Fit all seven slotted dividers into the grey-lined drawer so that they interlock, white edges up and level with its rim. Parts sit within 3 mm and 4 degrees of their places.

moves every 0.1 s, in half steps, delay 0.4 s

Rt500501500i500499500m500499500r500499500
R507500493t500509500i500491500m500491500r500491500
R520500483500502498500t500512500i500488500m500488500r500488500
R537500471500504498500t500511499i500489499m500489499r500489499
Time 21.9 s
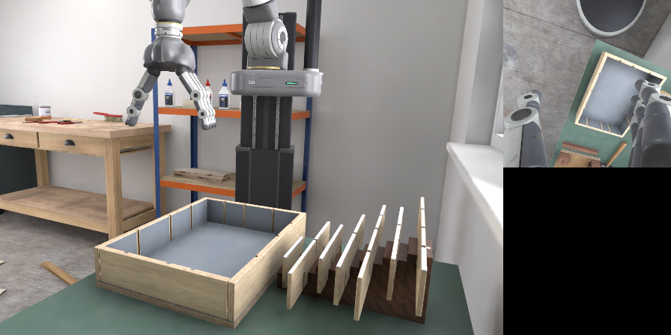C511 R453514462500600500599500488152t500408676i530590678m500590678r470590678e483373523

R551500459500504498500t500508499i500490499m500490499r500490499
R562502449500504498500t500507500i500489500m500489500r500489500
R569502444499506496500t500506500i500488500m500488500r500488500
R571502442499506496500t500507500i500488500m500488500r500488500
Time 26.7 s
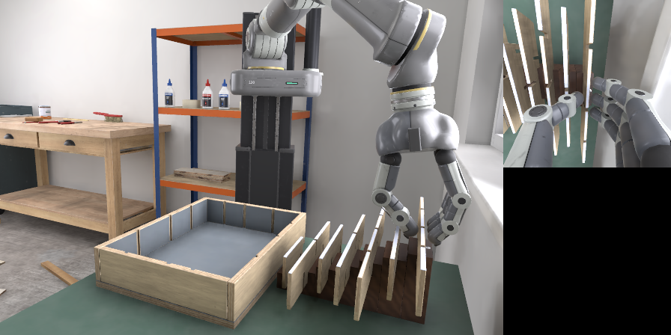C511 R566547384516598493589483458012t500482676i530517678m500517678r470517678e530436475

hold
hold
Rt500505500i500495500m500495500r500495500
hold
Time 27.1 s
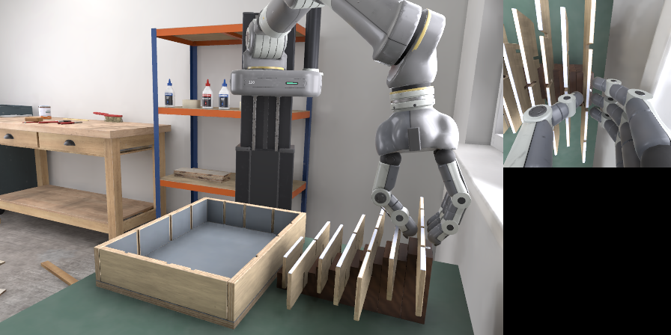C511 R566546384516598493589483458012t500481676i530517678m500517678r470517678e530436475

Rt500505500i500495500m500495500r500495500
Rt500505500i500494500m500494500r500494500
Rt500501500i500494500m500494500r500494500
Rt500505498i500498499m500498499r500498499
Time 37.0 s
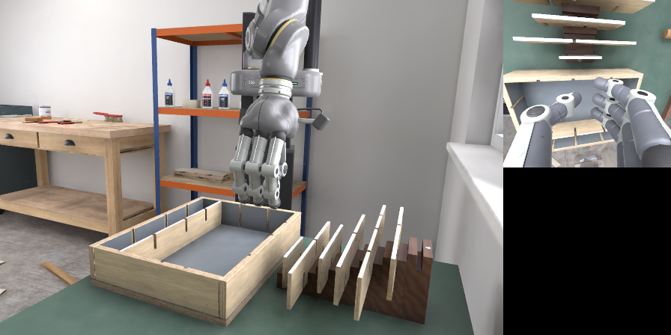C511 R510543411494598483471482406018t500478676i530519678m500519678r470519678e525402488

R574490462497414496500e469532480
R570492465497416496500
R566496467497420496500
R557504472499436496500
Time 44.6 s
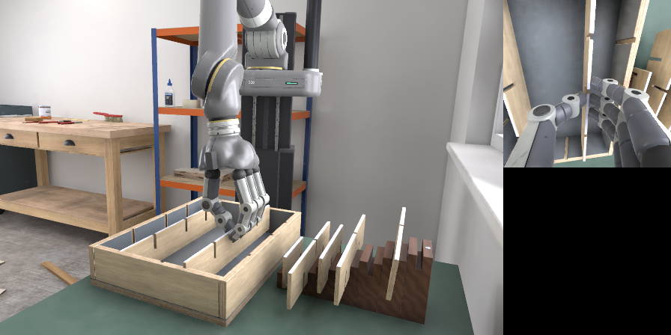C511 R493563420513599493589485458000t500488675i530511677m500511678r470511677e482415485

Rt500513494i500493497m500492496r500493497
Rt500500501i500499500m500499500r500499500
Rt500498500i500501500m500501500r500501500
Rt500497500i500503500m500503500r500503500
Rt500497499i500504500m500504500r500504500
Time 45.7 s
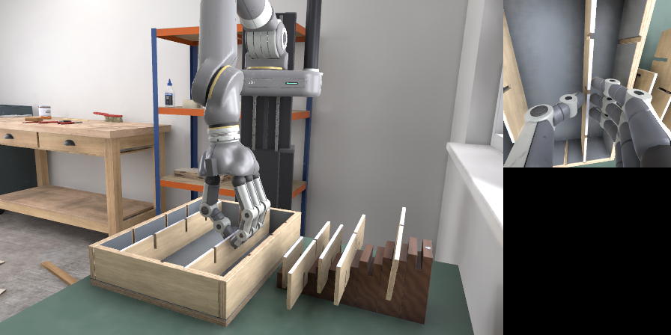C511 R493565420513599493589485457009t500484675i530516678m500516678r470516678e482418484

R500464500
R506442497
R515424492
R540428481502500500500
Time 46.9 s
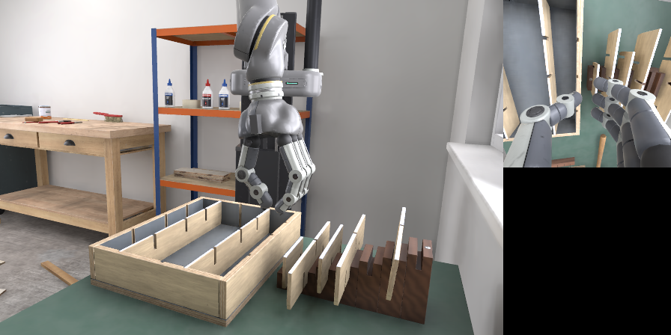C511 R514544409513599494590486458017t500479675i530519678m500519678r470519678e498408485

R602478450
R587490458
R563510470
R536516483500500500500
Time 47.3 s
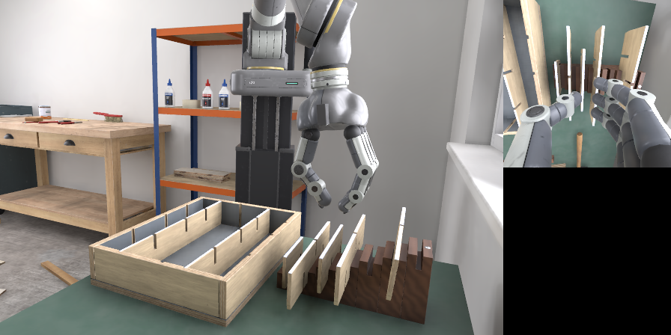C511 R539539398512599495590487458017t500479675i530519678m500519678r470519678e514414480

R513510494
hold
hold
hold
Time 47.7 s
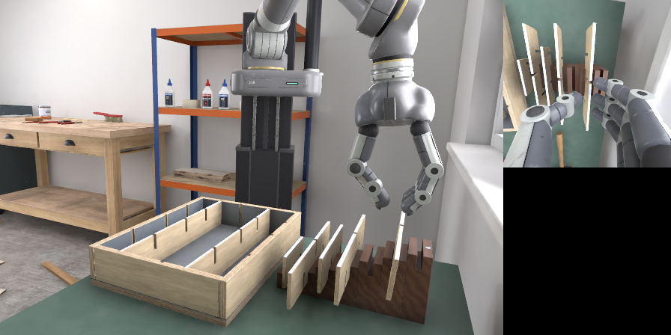C511 R559538388511599496590488458017t500479675i530519678m500519678r470519678e527427477

R500516498t500501500m500499500
R500530498498500500500t500507498i500496499m500496499r500497499
R498538500t500502500i500499500m500498500r500499500
R498534500t500508497i500495499m500495498r500495499
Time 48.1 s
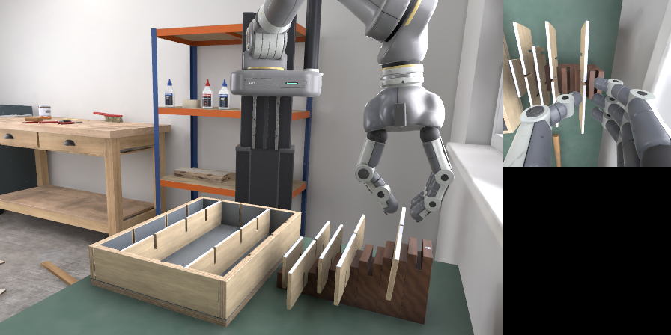C511 R559539388511599495590488458017t500479675i530519678m500519678r470519678e527428477

R500530500t500500501i500500501m500499500r500501500
R500524500t500506498i500497499m500496499r500497499
R500512500t500498502i500501501m500501501r500501501
R500504500t500496502m500502501
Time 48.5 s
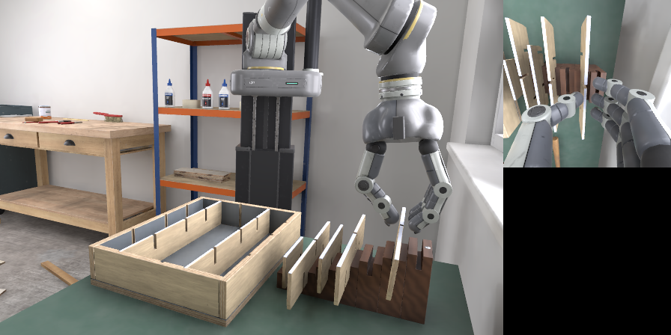C511 R559544388511599495590488458011t500482674i530517677m500517678r470518677e527431476

Rt500495502
hold
Rt500503500i500496500m500496500r500496500
Rt500505500i500495500
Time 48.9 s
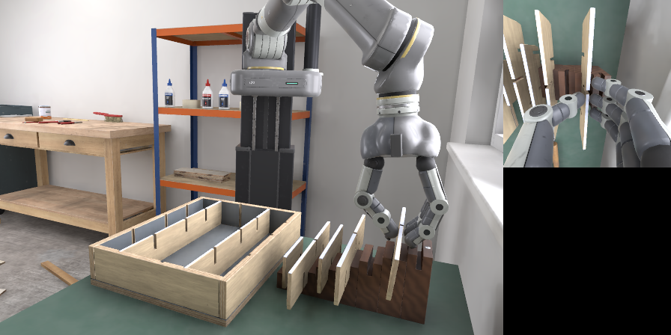C511 R559549388511599495590488458007t500484675i530516678m500514677r470516677e528434475

Ri500495500m500495500r500495500
Rt500505500i500495500m500495500r500495500
Rt500499500i500495500m500495500r500495500
Ri500495500m500499500r500495500
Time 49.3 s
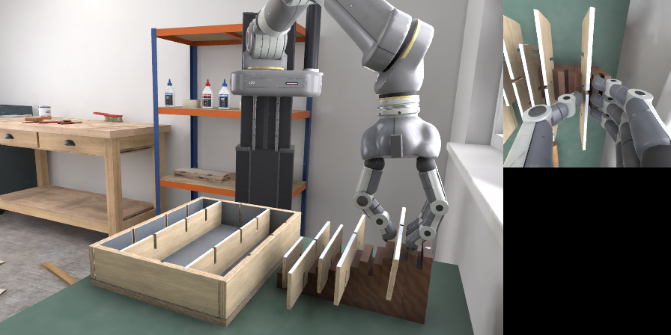C511 R559550387511599495590488458010t500482676i530515678m500515678r470516678e528435475

Rt500506498i500497499m500497499r500498499
Rt500519492i500494497m500493497r500495497
Rt500528486i500489494m500488494r500490495
Rt500529485i500486493m500486493r500487494
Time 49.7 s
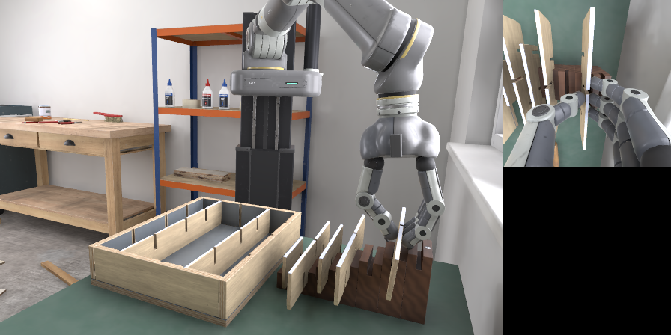C511 R559549387511599494590488458004t500483677i530510679m500510679r470511678e528434475

R500496500i500485493m500485493r500486494
R502478500
R502458500
R500440502500498502500
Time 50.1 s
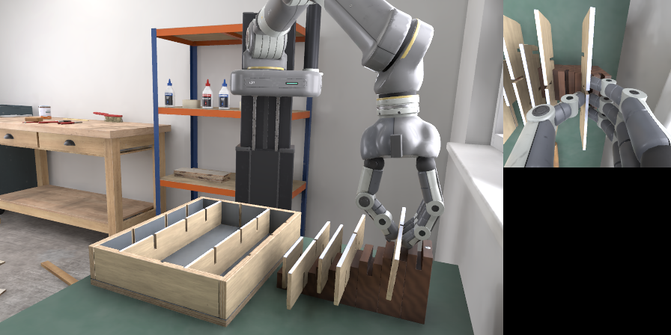C511 R559550388511599495590488458001t500486676i530510678m500510678r470510678e528435475

R493436507502494502500
R465456529502478500500
R435482555500460500500
R416498570500448500500
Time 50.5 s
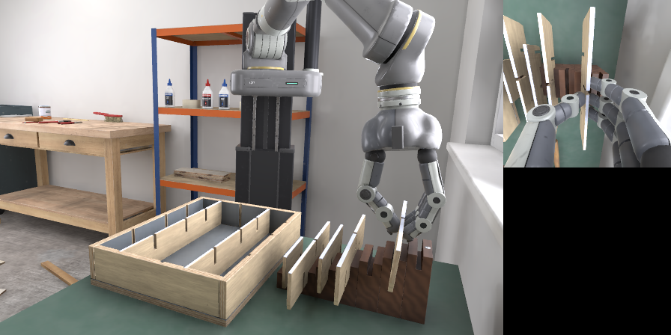C511 R559543387511599494590488458000t500487675i530509678m500510678r470510678e528429477

R413506574502444500500
R415510574502444500500
R413512574502444500500
R413512576502442502500
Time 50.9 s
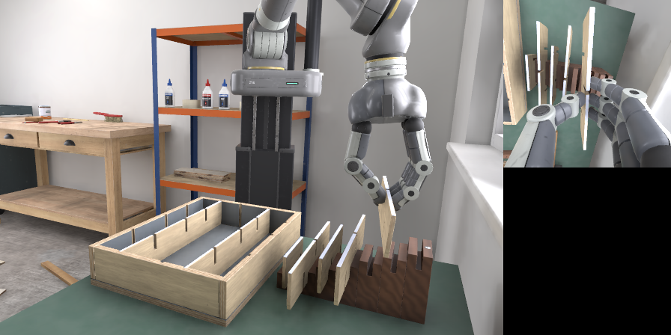C511 R552536394511599496596489474000t500487675i530509678m500510678r470510678e521418479

R413512576502442502500
R415512574502442500500
R415514574502442500500
R415516574502440500500
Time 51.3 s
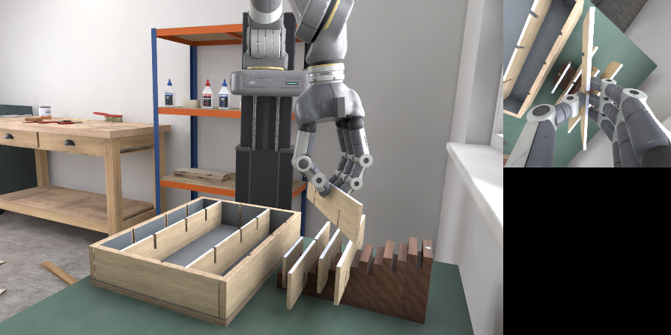C511 R533538410511599501598489517000t500487675i530509678m500510678r470510678e504407484

R417516574502442500500
R420516569500446502500
R428516564500452502500
R444516550502468500500
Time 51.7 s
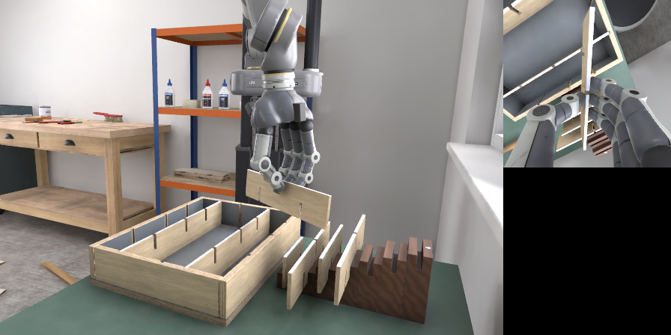C511 R511541429509599507577489563000t500487675i530509678m500510678r470510678e486401492

R462514533502482500500
R482510516
R497502504
hold
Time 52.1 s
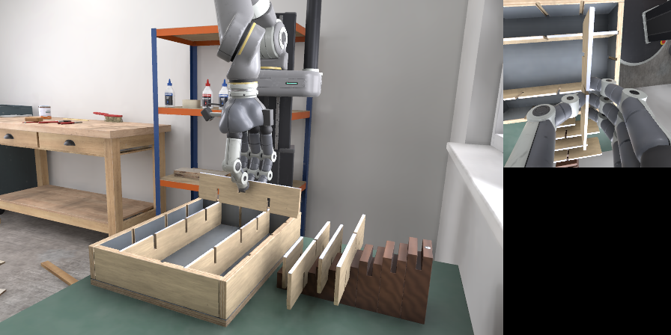C511 R496544443506599509550489586000t500487675i530509678m500510678r470510678e477399497

hold
R498502500504500499500
R498504500506500497500
R500504498507500495500
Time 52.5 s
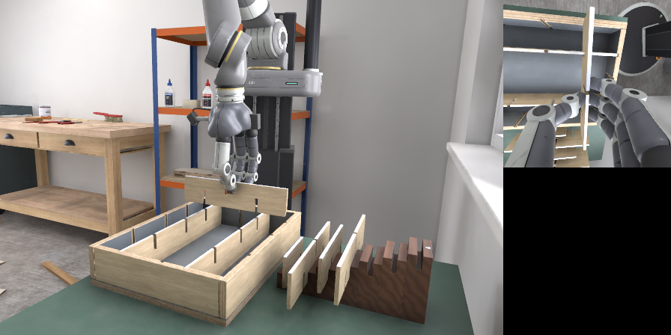C511 R491547448505599510542489590000t500487675i530509678m500510678r470510678e474399498

R500504500507502495500
R500506498
R500512500502500500500
R500514500
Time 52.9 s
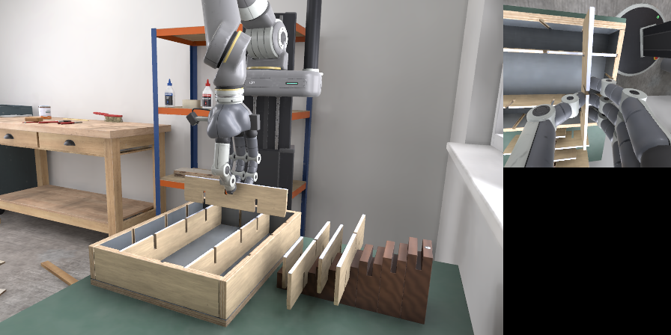C511 R491547448506599513542485590000t500487675i530509678m500510678r470510678e472401497

R500516500
R500516500
R500518502
R500522500
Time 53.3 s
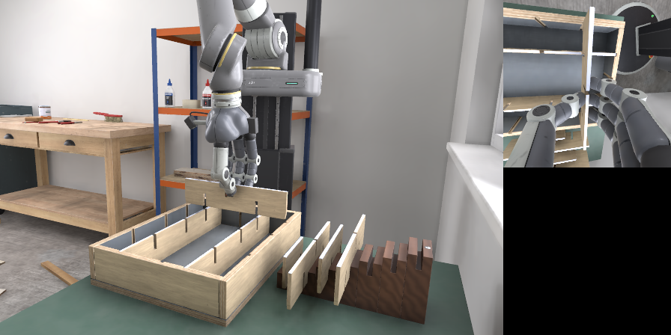C511 R491549447508598516542482589000t500487675i530509678m500510678r470510678e472403496

R500526500
R500530500
R500532500
R500532500
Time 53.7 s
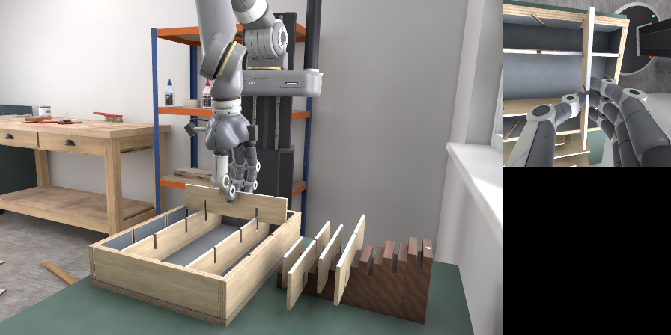C511 R491552448508598516542482589000t500487675i530509678m500510678r470510678e471406495

R500530500
R500526500
R500520500
R500510500
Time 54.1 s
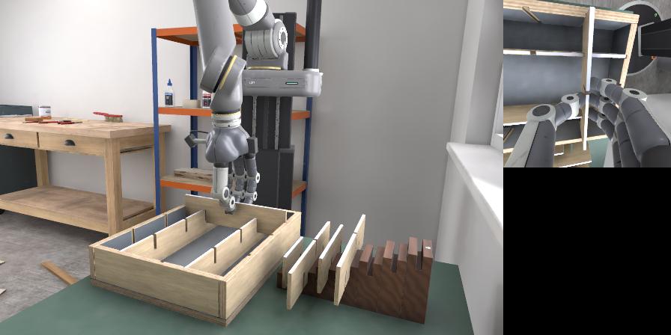C511 R491559447508598516542482589000t500487675i530509678m500510678r470510678e471411492

hold
hold
R500504500t500514494i500492497m500492497r500493497
Rt500499500i500499500m500499500r500499500
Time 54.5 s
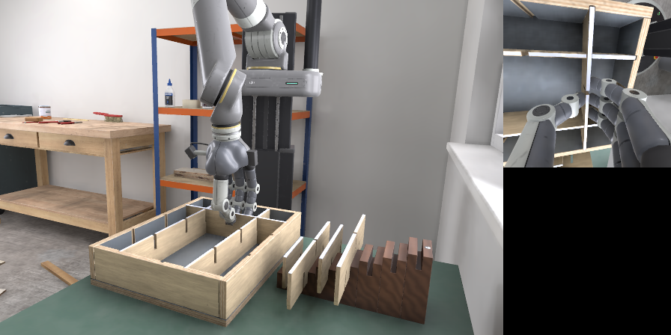C511 R491565447508598516542482589000t500487675i530509678m500510678r470510678e471415490

Rt500498500i500501500m500501500r500501500
Rt500497500i500503500m500503500r500503500
Rt500497500i500504500m500504500r500504500
Rt500494500i500509500m500508500r500508500
Ri500507500r500506500
Rt500497500
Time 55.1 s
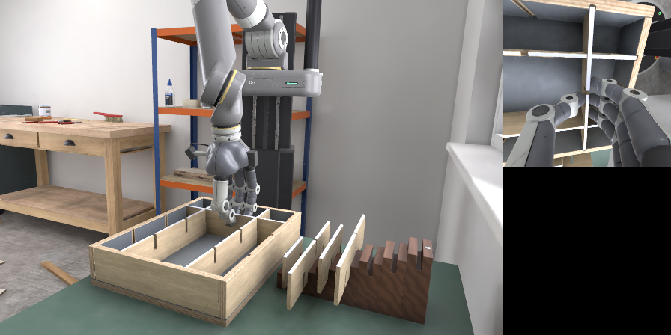C511 R491565447508598516542482589003t500485676i530511679m500511678r470511678e471415490

hold
Rr500501500
R500486500
R500462500
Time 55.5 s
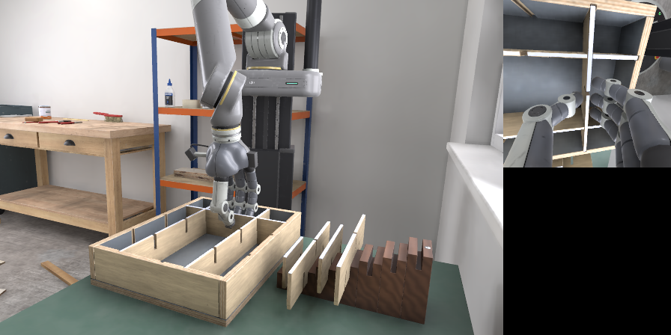C511 R491566447508598516542482589016t500479676i530518678m500518678r470518678e471415489

R503438496500504500500
R513422488500510500500
R534430467500528502500
R563458439500552502500
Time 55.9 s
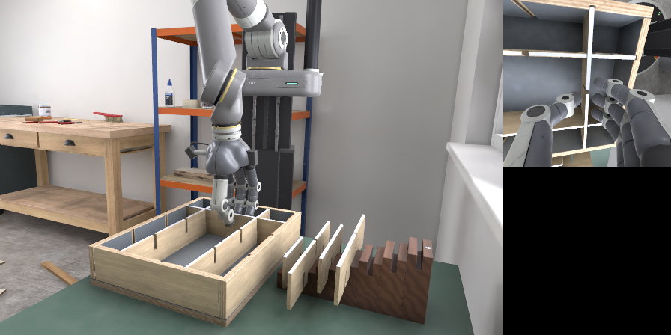C511 R491563447508598516542482589017t500479676i530519678m500519678r470519678e471415490

R582480419498568500500e561504470
R587488412498576500500e568510467
R587488414498576502500e570516467
R588488416498576502500
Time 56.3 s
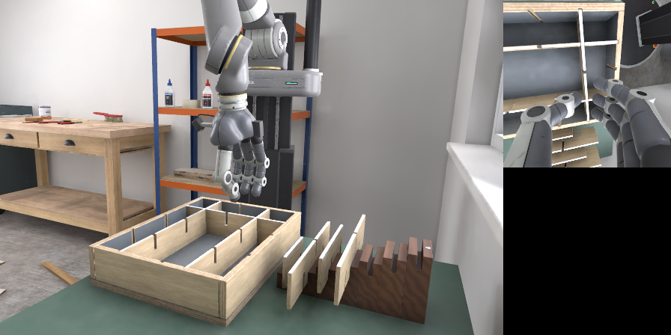C511 R498548440510599513562483577017t500479676i530519678m500519678r470519678e477404493

R589488414498576502500
R589488412498576502500
R584490416499574504500
R577490425499570504500
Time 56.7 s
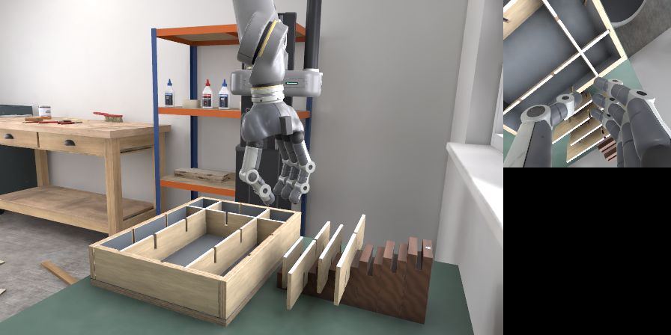C511 R518545420514599505594485530017t500479676i530519678m500519678r470519678e493408486

R563500439498556502500
R545514456498536500500
R525520473498516500500
R509512489498504500500
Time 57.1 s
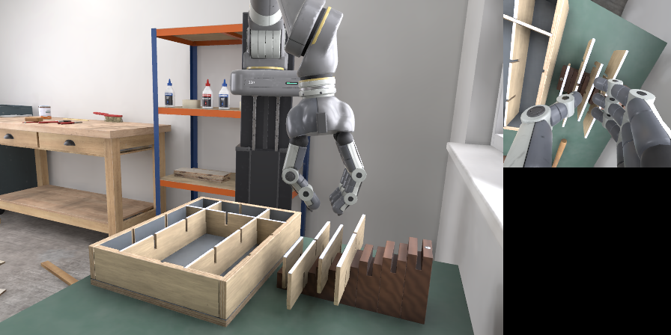C511 R535543404513599499597487480017t500479676i530519678m500519678r470519678e507412481

hold
R498498502498500500500
hold
hold
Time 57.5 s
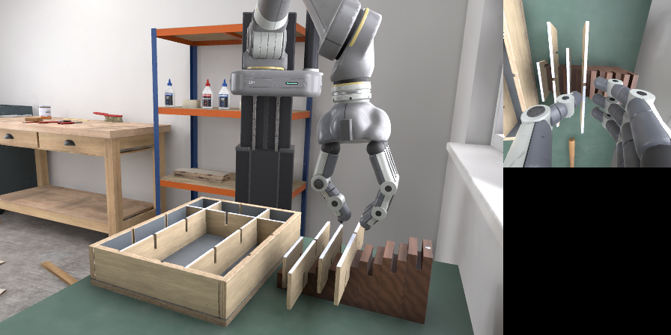C511 R543545395511599496590488458017t500479676i530519678m500519678r470519678e518420478

R498516500t500502500i500498500m500499500r500499500
R498532500t500506498i500496499m500496499r500497499
R498538500t500503499i500498499m500498499r500499499
R500534498t500507498i500496499m500496499r500496499
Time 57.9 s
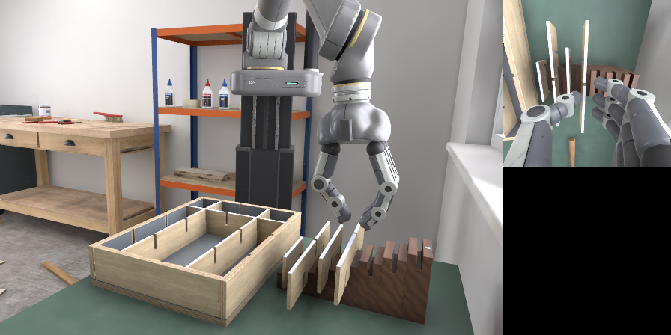C511 R543545395511599495590488458017t500479676i530519678m500519678r470519678e519420478

R500530500t500500501i500499500m500500501r500500501
R500526500t500503499i500498500m500498500r500498500
R500514500t500497502i500502501m500501501r500501501
Rt500497501
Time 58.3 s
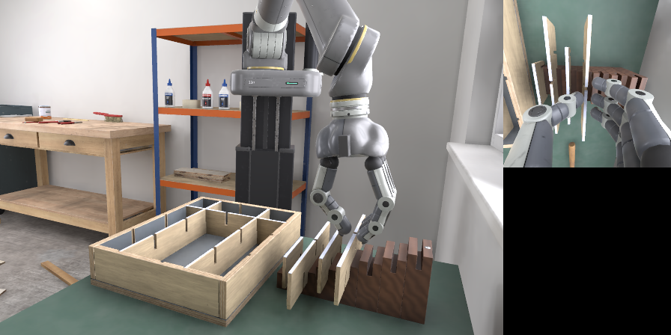C511 R543552395511599495590488458011t500482675i530517678m500517677r470518677e519424477

Rm500501500
hold
Rt500504500i500495500m500495500r500496500
Rt500505500r500495500
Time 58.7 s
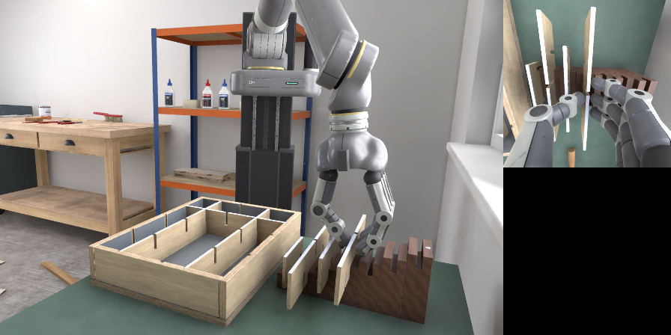C511 R543556395511599495590488458011t500483676i530516678m500516678r470517678e519428476

Ri500494500m500495500r500495500
Rt500505500i500494500m500494500r500495500
Rt500500499i500494500m500494500r500495500
Rt500500499i500499500m500500499r500498500
Rt500511495i500495497m500495497r500495497
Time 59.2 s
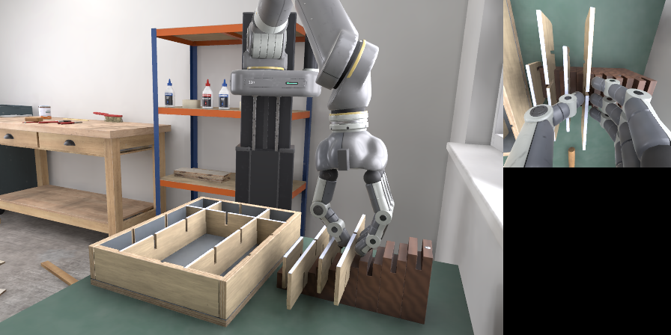C511 R543556395511599495590488458007t500484676i530514678m500514678r470515678e519428476

Rt500523490i500490495m500491496r500491496
R500498500t500530485i500486493m500486494r500487494
R500480500t500528485i500486493
R500460500t500526486i500485493r500486494
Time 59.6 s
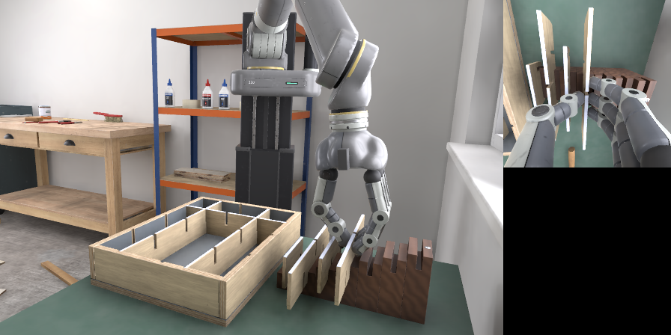C511 R543556395511599495590488458004t500484676i530510679m500511678r470511679e519428476

R500442500m500485493
R494438503502504502500
R463452507502524502500
R429472511500544500500
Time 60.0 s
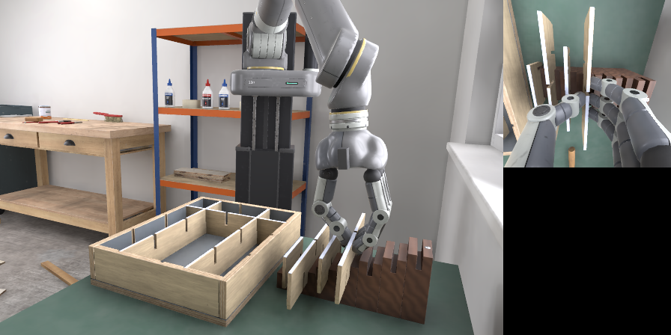C511 R543555395511599495590488458000t500487675i530510678m500510678r470511678e519427476

R403488515500558500500
R391498518502566500500
R393504518502568500500
R393502516500570500500
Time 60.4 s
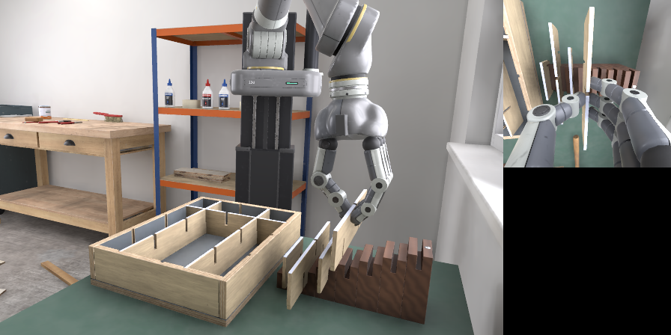C511 R540543396509599494586489451000t500487675i530510678m500510678r470511678e518417479

R391504518500570500500
R389504519500570502500
R391508518500570502500
R397508516500570500500e494504499
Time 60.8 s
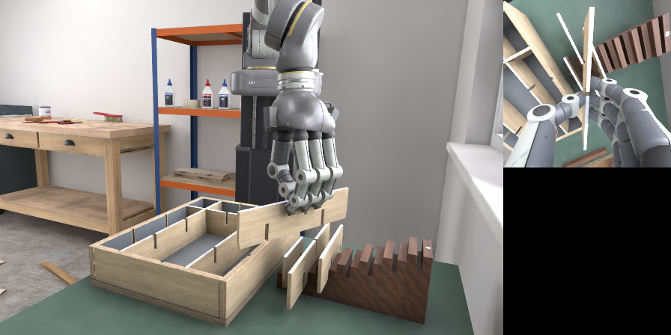C511 R517542399506599491553489416000t500487675i530510678m500510678r470511678e511410482

R403510517500564500500
R415510513500554502500
R435512511500536502500
R457514508500520502500
